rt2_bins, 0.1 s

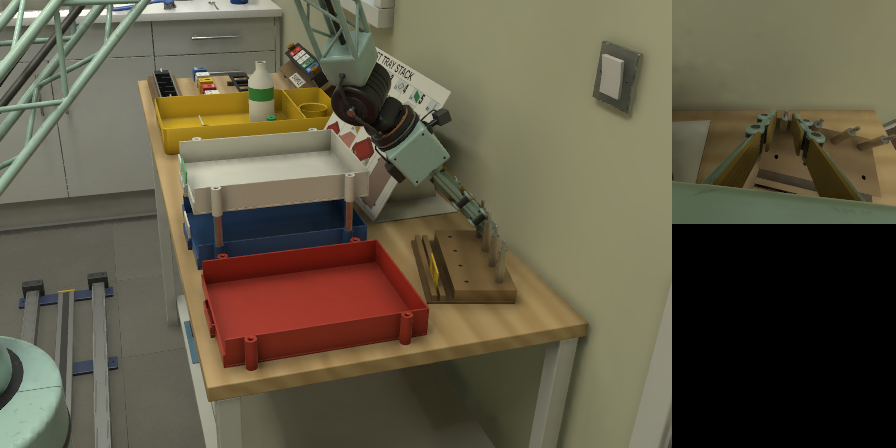R 344 -869 69, -9 -68 -72, -99 13 0, 30. Base. Camera -781 -263 668, 86 -25 -44, -27 -96 2

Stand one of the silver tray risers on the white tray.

0 128 128 128 128 128 128 255 128 128 128
